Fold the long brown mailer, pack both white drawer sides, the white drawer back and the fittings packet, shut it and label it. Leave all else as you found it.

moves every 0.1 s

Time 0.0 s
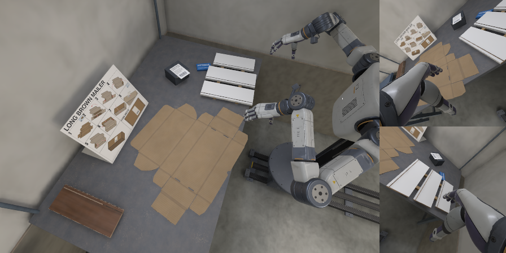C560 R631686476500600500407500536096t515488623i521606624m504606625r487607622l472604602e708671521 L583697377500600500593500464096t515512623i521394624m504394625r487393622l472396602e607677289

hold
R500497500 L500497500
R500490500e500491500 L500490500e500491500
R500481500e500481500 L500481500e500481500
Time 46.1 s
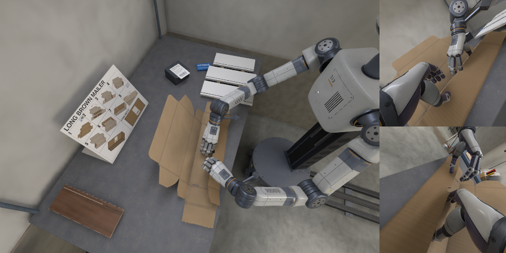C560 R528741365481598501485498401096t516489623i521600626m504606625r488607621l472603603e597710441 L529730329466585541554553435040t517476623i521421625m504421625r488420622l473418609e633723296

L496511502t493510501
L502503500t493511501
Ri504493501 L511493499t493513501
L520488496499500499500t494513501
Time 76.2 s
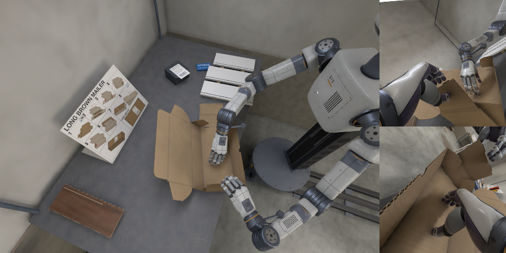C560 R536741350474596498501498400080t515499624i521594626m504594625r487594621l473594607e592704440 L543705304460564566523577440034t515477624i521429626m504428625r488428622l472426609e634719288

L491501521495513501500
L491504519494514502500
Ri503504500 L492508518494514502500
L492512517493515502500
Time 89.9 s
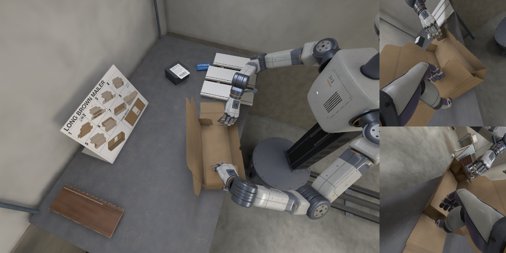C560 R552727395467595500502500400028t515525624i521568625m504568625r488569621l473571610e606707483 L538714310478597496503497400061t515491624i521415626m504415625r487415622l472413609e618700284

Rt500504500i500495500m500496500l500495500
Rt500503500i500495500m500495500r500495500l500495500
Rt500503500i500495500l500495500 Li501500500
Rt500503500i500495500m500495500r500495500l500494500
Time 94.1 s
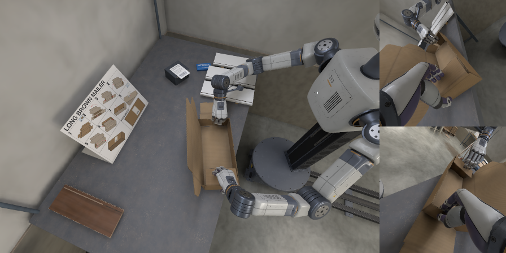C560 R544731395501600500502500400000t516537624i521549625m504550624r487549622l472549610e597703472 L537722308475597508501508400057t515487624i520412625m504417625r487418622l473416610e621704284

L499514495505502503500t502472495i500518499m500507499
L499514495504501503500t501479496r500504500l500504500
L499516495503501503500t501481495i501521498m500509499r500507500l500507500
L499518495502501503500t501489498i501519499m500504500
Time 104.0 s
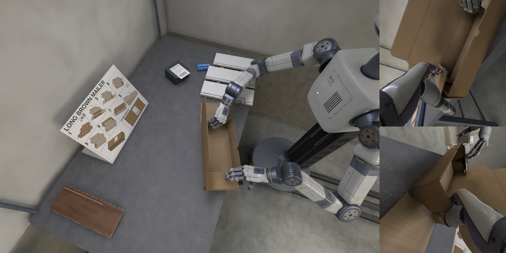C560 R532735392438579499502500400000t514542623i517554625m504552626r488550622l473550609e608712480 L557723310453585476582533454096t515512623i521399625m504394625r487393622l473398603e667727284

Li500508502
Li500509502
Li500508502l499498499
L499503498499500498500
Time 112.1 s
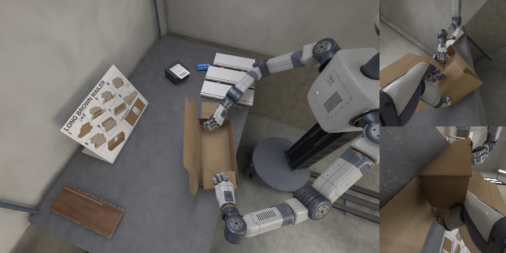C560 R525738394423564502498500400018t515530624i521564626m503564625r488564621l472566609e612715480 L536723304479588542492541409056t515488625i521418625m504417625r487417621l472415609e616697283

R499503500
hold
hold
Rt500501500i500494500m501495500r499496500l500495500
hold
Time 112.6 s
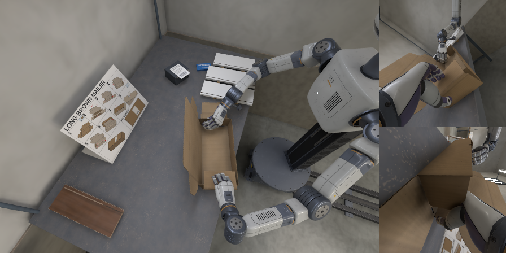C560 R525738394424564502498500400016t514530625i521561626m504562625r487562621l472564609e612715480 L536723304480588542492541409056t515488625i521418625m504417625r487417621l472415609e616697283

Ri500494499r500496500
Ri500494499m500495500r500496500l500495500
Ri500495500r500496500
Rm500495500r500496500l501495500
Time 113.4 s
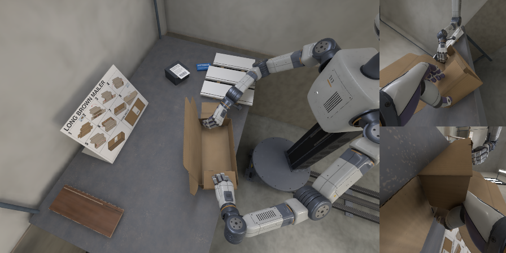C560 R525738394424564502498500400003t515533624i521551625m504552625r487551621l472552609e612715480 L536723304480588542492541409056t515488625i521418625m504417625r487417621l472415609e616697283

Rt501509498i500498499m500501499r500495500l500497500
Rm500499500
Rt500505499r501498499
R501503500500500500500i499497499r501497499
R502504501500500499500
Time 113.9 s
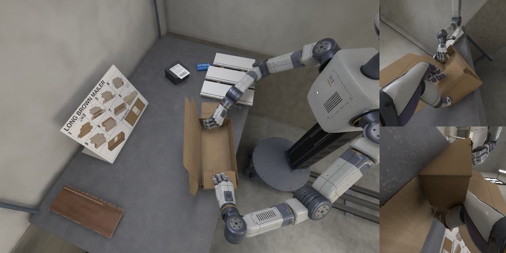C560 R525738394424565502498500400001t515535624i521551625m504552624r487549622l472550609e612715480 L536723304480588542492541409056t515488625i521418625m504417625r487417621l472415609e616697283

R502505501500500497500t501505499r500498499
R503506501500500497500i500498499
R503506500500501497500
R503507500500501496500t503505499
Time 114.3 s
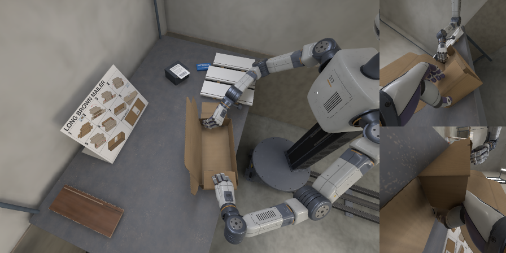C560 R526739394427568502497500400001t514535624i521550625m504552624r487549622l472550609e611715480 L536723304480588542492541409055t515488625i521418625m504417625r487417621l472415609e616697283

R502507500500500496500i500498500
R502507501500500497500
R502506501500500498500
Li500500499
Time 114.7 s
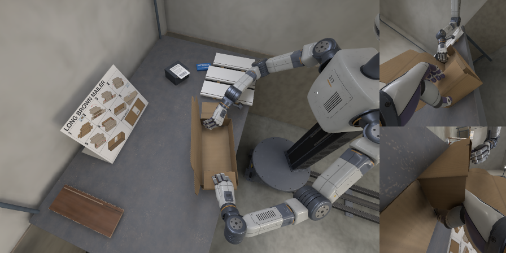C560 R527740394430572502497500400001t514536624i521551625m504552624r487549622l472550609e610714479 L536723304480588542492541409055t515488625i521418625m504417625r487417621l472415609e616697283

hold
hold
Li499499500
Rt503512496i500494497m500498499r501498499
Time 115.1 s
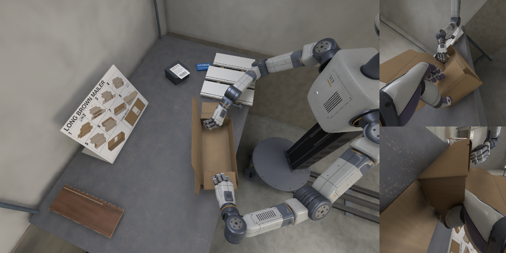C560 R527740394431572502497500400001t514535624i521551625m504552624r487549622l472550609e610714479 L536723304480589542492541409055t515488625i521418624m504417625r487417621l472415609e616697283

Rt504523491i499488494m500495498r501497499
Rt505530486i499484492m500494497r501496498 Li500500501
hold
Rt505529486i499483492m501494497r501495498l501499500
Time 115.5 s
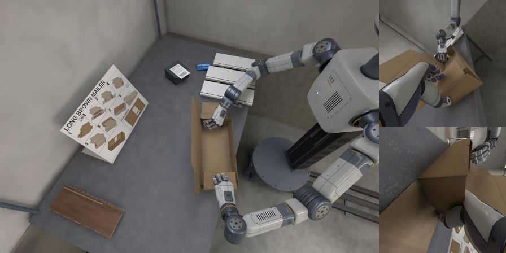C560 R527740394431572502497500400000t514538623i518551625m504551624r487549622l472550609e610714479 L536723304480588542492541409056t515488625i520418625m504417625r487417621l472415609e616697283

R502505501500500500500i501482492
R503506501500500499500 Li501500500
R504506501m500494497l500498499
R504506501500500499500
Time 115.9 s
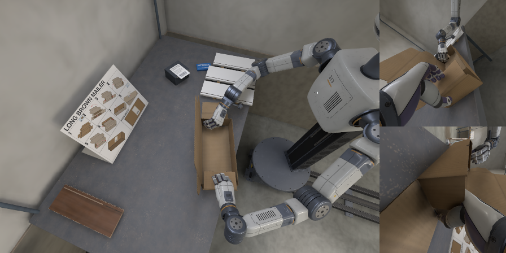C560 R528740394432573502498500400000t514538623i520550625m505550624r487549622l473549609e610714480 L536723304479588542492541409056t515488625i521418625m504417625r487417621l472415609e616697283

R504507501500501498500
R504507501
hold
hold
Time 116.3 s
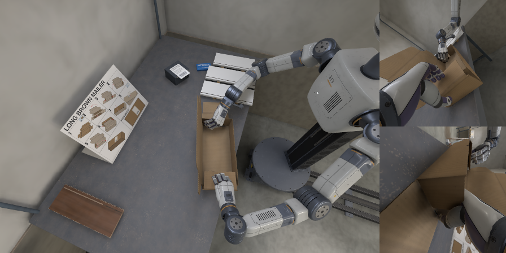C560 R528740394432574502497500400000t514538623i520550625m505550623r487548621l471549609e611714480 L536723304479588542492541409056t515488625i521417625m504417625r487417621l472415609e616697283

Rl499500500
hold
Li500501500
hold
L498501503500501500500
L496501508500502500500
L495500512500503500500
L494500513500503500500
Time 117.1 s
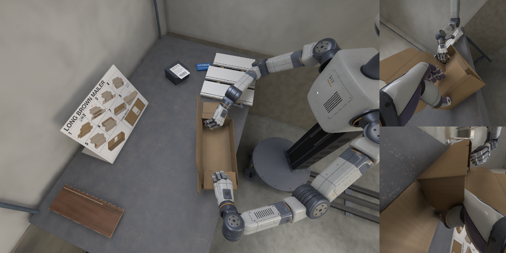C560 R528740394432574502497500400000t514538623i520550625m505550623r487548621l471549609e611714480 L535723307480588543490541410056t515488625i521418625m504417625r487417621l472415609e614696285

L495504510499502501500
Rt506529487i499481491m500495498l501500500 L497510507t500500499
L499513503497500502500
L500514501494499503500
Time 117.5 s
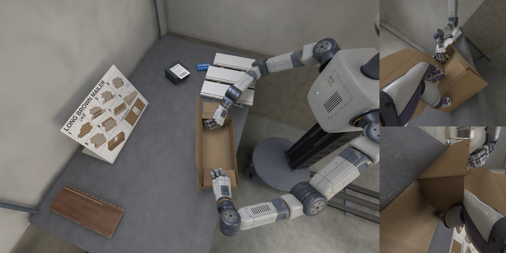C560 R528740394432573502497500400000t515538624i521550625m504550624r487548622l472549609e611714480 L534726310480589541487539409056t515489624i521418625m504417625r487417621l472415609e614697286

Rt505529486i498483491 L500511499493498502500
R502508501
L500502500
Li499500500
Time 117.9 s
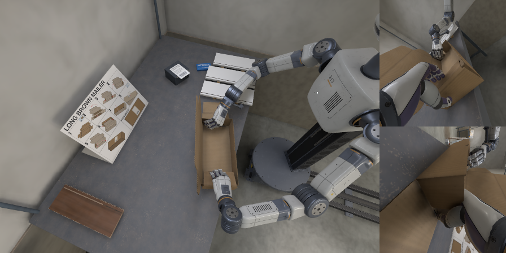C560 R528740394432573502497500400000t515538624i521550625m504550624r488548622l472549609e611714480 L534728309477591535488533406056t515489624i521418625m504417625r487417621l472415609e616699285

hold
hold
L499503499498500501500t500497501i501501500m500501500r500506500l500506500
L499505497496499503500t500492500i501504500m500502500
L500506496495498504500
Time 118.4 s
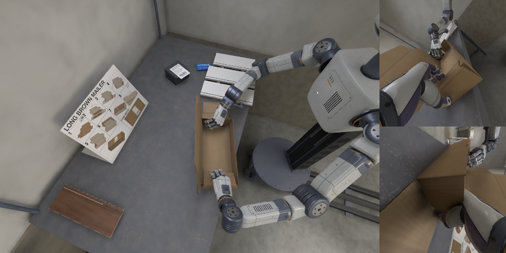C560 R528740394432573502497500400000t515538624i521550625m504550624r488548622l472549609e611714480 L534729309476591533488531406053t515486624i521418625m504418625r487421621l472419609e617700285

L501505496495498504500t500493500i500505500m500502500r500503500l500503500
L501506496495499505500t500496500i500506500m500503500r500503500l500503500
L500506495495499505500i500507500
L500507495495498506500
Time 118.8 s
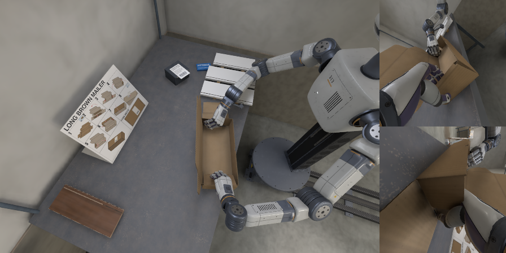C560 R528740394432573502497500400000t515538624i521550625m504550624r488548622l472549609e611714480 L534731308469591526488523404045t515479624i521417626m504421626r488425622l472423609e621702283

L499506495495497506500
L499505495496498504500
L499502497t500497499i500508499m500503499r500503500l500503500
Lt500496499i500509499
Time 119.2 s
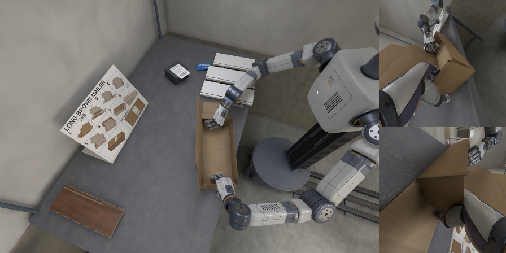C560 R528740394432573502497500400000t515538624i521550625m504550624r488548622l472549609e611714480 L534732306463590521489518402043t515478624i521419626m505422625r488426622l472424609e624704281

Lt500495499m500504499
Lt500495499i499509499r500502500l500502500
Rl501499500 Lt500494499i499509499m500503500r500502500
Lt500494499i499510499m500504500r500502500l500502500
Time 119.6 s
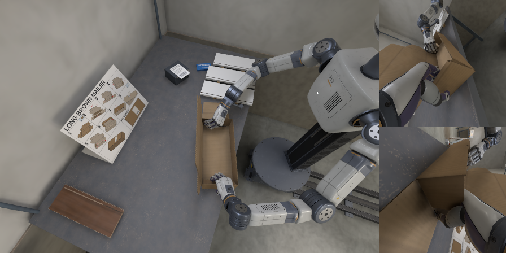C560 R528740394432573502497500400000t515538624i521550625m504550624r488548622l473549609e611714480 L534733306463590521489518402033t515472623i521424625m505425625r488429621l472427609e624704281

Lt500494499i500510499m500504500r500502500l500502500
Lt500508502i500503500m499501501r500498500l500498500
hold
Li500501500
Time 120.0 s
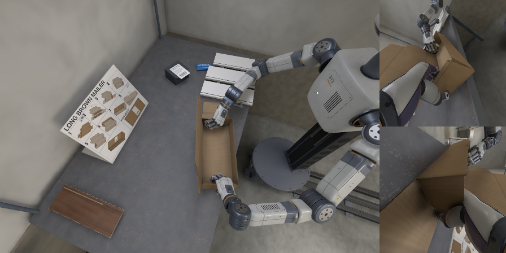C560 R528740394432573502497500400000t515538624i521550625m504550624r488548622l473548609e611714480 L534733306463590520489518402033t515475624i521426626m504428625r488428621l472426609e624704281

Li500503500
Lm500501500
L499501500499500500500i500504499
L499501500496499502500i500505499m501501499
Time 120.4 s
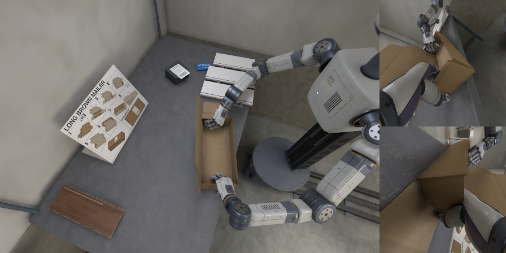C560 R528740394432573502497500400000t515538624i521550625m504550624r488548622l473548609e611714480 L534732306462591520489517402036t515478624i521426626m504428626r488428621l472426609e624704281

L500503501494497504500
L499507501494497507500
L497512502495497508500i500505499
L495515503496498508500
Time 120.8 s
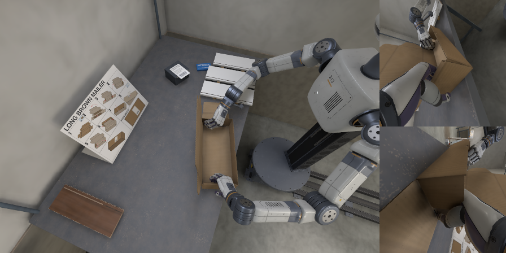C560 R528740394432573502497500400000t515538624i521550625m504550624r488548622l473548609e611714480 L533735306453588511492508401035t515478624i521429625m505428625r488428621l472426609e628707280

L495514504496498508500
L496509502i500502500
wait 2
Li500501500
Lt500495500i500499500m499504500r500505500l500505500
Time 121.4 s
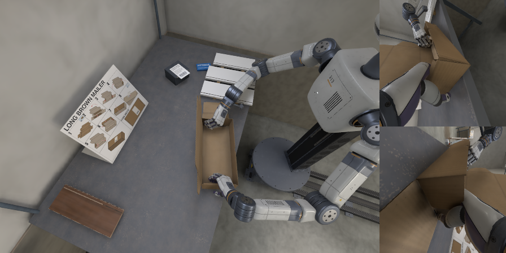C560 R528740394432573502497500400000t515538624i521550625m504550624r488548622l473548609e611714480 L532738307448585508493505400034t515478624i521429625m505428625r488428621l472425609e631710280

hold
Lt500495500r500505500l501505500
Lt500495500m500499500r500505500l501505500
L499501500i500499500r500505500l500505500
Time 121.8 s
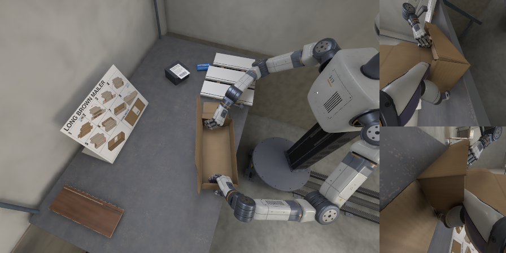C560 R528740394432573502497500400000t515538624i521550625m504550624r488548622l473548609e611714480 L532738307448585508493505400028t516472624i521428625m504430625r488433622l473431609e631710280

Rl499499500 Lt499496500r500501500l500505500
Lt499496500r500499500l500505500
Lt500496500l500505500
Lt500496500l500505500
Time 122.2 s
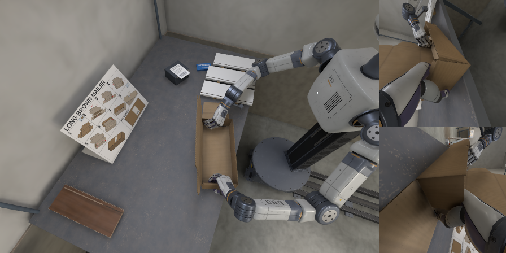C560 R528740394432573502497500400000t515538624i521550625m504550624r488548622l472548609e611714480 L532738307448585508493505400025t515467624i521427625m504429625r487433622l472438609e631710280

Lt500496500l500501500
Lt500498500
Lt501489496i500505499m500503499l500492500
Lt502478491i499512498m500506499r500502499
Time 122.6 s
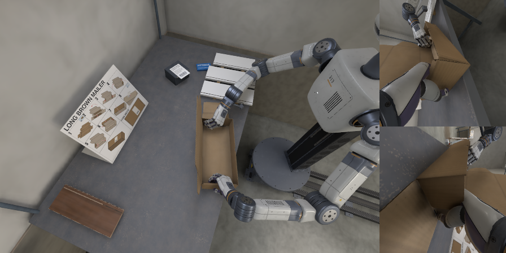C560 R528740394432573502497500400000t515538624i521550625m504550624r488548621l472548609e611714480 L532738307448585507493504400019t515464624i521428625m504430625r487433622l472435610e631710280

Lt504470485i499517496m501509497r500503499
Ri498482491r501497499l501500499 L499500500502501501500t504474487
L499500499506504501500t504475488i500512497m500507498r500504499l500503499
L499499498508505500500l500503499
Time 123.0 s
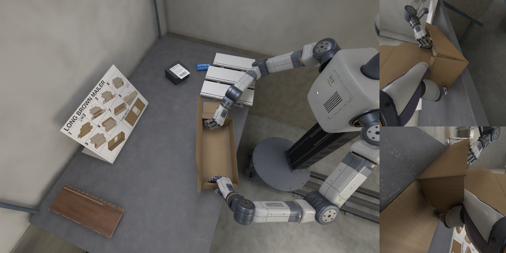C560 R529740394432573502497500400000t515538624i521550625m504550624r488548622l472549609e611714480 L532738306448585512491509401009t516459622i521435624m504435624r487436621l472433609e631710281

hold
Rt505528487i498481491l501500500 Lt503475488i499510497m500506498l500501500
Lt501482493i499507498m500504499
Lt501484494i499506498
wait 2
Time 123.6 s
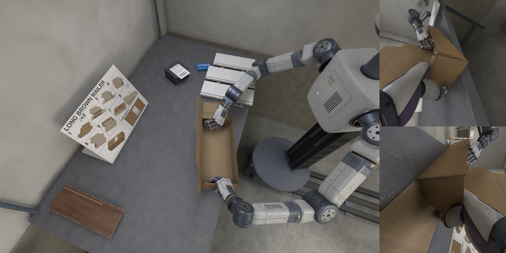C560 R528740394432573502497500400000t516538624i521550625m504550624r488548622l473549609e611714480 L532738306449585515489511401008t516459623i521435624m504435624r487436621l472434609e629709281

Lt501482492i500507498m500505498
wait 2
Lt500487495i500505499m500504499
Lt499491496i500503499m500503499r501501500
Lt499493498i500502500m500502500
Lt499494498i500501499
Lt498495499i500501500m500502500
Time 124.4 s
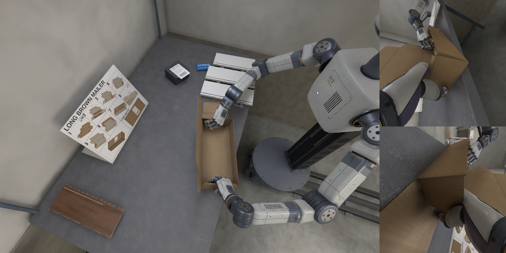C560 R528740394432573502497500400000t516538624i521550625m504550624r488548622l473549609e611714480 L532738306449584515489511401011t516460624i521434625m504435625r488435621l472434609e629709281

Lt498496499i500501500
R501507501 Li500501500m501502499
R501504501 Lt499496499r500501499
R502501502t502522491i498486493m500497498r500498499
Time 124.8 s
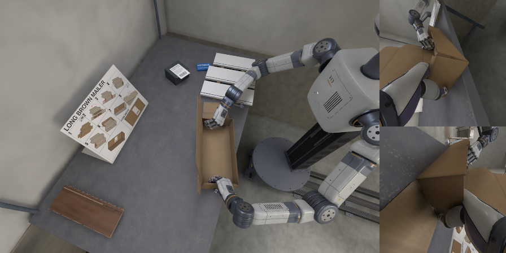C560 R529740394432574502497500400000t516538624i522550625m504550624r488548622l473549609e611714480 L532738306448584516489512401012t515460624i521433625m504434625r488435621l472434609e629709281

R502500502t501508497i499495498m500499499r500499500 Lm500503499
Rt500499500i500501500m500501500r500501500l500501500 Lr499500500
Rt500497500i500503500m500503500r500503500l500503500
Rt500495500i500505500m500505500r500504500l500505500
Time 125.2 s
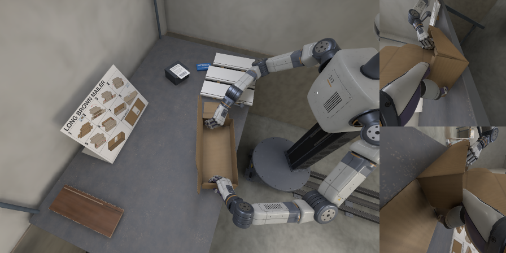C560 R529740395433574502497500400002t516535624i522552625m504552624r488550622l473551609e611714480 L532738306449584516489512401012t515460624i521433625m504434625r487434621l472434609e629709281

Rt499491500i500513501m500511501r501512500l499513501 Lr500501500
Rt499493500i499515500m500510501r500509500l499510500
Rt499498500i499514499r500507499
Ri499510499r499505500l500506500
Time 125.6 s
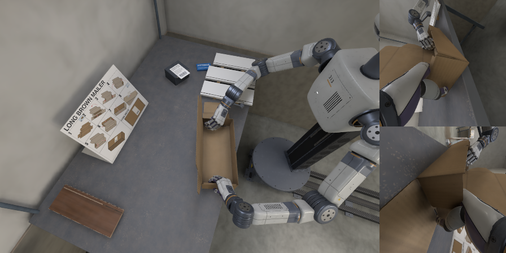C560 R529740395433574503497500400021t515528624i521567625m504562625r488560621l473561609e611714480 L532738306449584516489512401012t515460624i521433625m504434625r487434621l472434609e629709281

R499500499t500502500i500501500
Ri500496501
R498500500500500502500i500494501
R497501500500500504500i500496500m500501500
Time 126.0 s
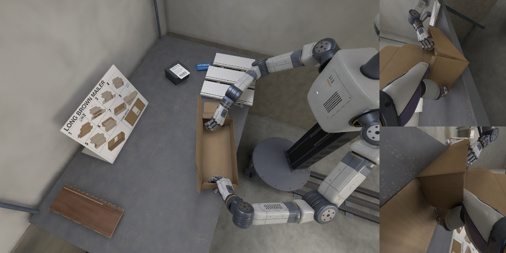C560 R528740395432573502497500400019t515530624i521564626m504563625r487563622l473566609e611714480 L532738306449584516489512401012t515460624i521433625m504434625r487434621l472434609e629709281

R497502500500501504500
R497502500500501504500
R497502501500501505500
R496503501500501505500
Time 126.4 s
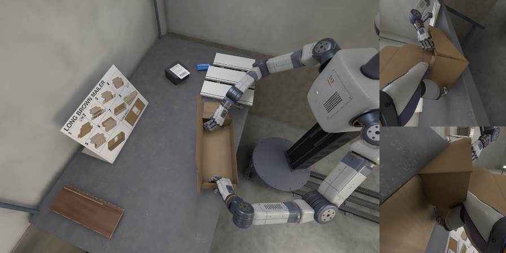C560 R527740395427569503495500400019t515530624i521563625m504564625r488563622l473566609e612715480 L532738306448584516489512401012t515460624i521433625m504434625r487434621l472434609e629709281

hold
Rt500503500i500499500r500496500l500495500
Rt501507499i500497500m500499500
Rt501509498i500496499m500498500
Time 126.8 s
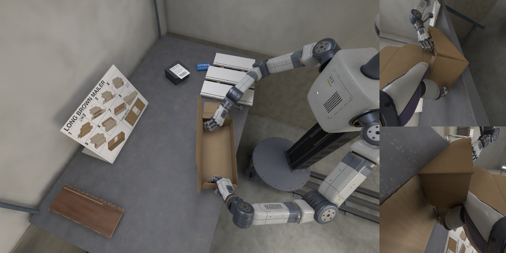C560 R527740394427568503496500400014t515533624i521561625m504563625r488561622l473561609e612716480 L532738306448584516489512401012t515460624i521433625m504434625r487434621l472434609e629709281

Rt500506498m500499500
Rt500503500m500498500r500496500l500498500
Rt500499500m500499500
Rt500497501i500501501
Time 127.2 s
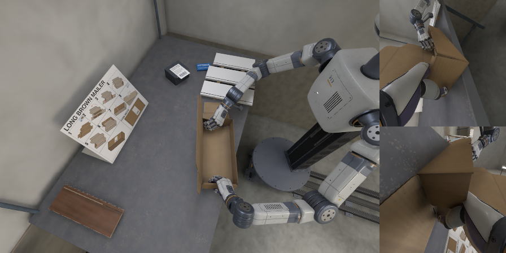C560 R527740394427568503496500400009t516536623i521559624m504561625r488558622l473559609e612716480 L532738306448584516489512401012t515460624i521433625m504434625r487434621l472434609e629709281

R499503502501500501500l500499500
R501498502500500496500
R504493501500501491500r499498500
R506488500499501489500t499496501i500503500m500502500r499507500l500507500
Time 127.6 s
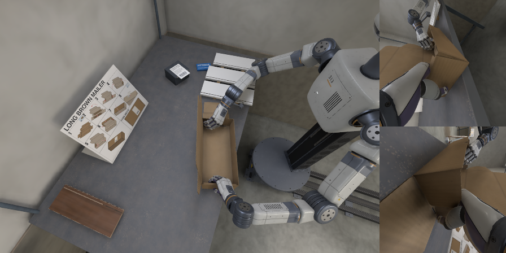C560 R528738395433574504495500400012t516534624i521560625m504561625r488557622l473559609e610714480 L532738306449584516489512401012t515460624i521433625m504434625r487434621l472434609e629709281

R507487499499501488500r500507500
R507487499500500487500
R506488499500500488500t500499500
R504492499500500492500
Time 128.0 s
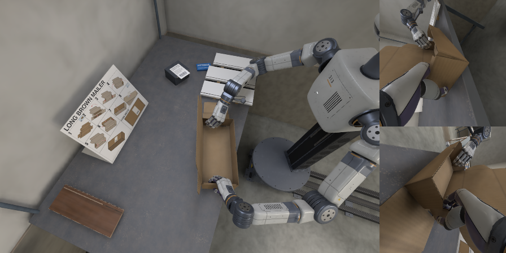C560 R531733394447584503495500400018t515531624i521563625m504563625r488564622l473566609e606710479 L532738306449584516489512401012t515460624i521433625m504434625r487434621l472434609e629709281

hold
hold
Rt500505500i500496500m500496500r500494500l500495500
hold
